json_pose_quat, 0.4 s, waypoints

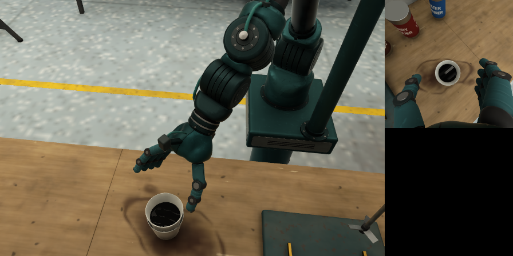R 352 529 196, 40 42 -81, 78 -62 6, 120, tips 0 -69 144, 35 68 147, 12 68 147, -12 68 147, -35 69 146. Camera 270 884 771, 7 -67 -74, -99 -11 1
{"arm": {"position": [0.352, 0.529, 0.196], "rotation": [0.108, -0.855, -0.420, -0.286], "gripper": 0.120, "thumb": [0.000, -0.069, 0.144], "index": [0.035, 0.068, 0.147], "middle": [0.012, 0.068, 0.147], "ring": [-0.012, 0.068, 0.147], "little": [-0.035, 0.069, 0.146]}}

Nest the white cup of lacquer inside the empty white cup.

{"arm": {"position": [0.345, 0.522, 0.224], "rotation": [0.107, -0.855, -0.420, -0.285], "thumb": [0.000, -0.071, 0.144], "little": [-0.035, 0.068, 0.147]}}
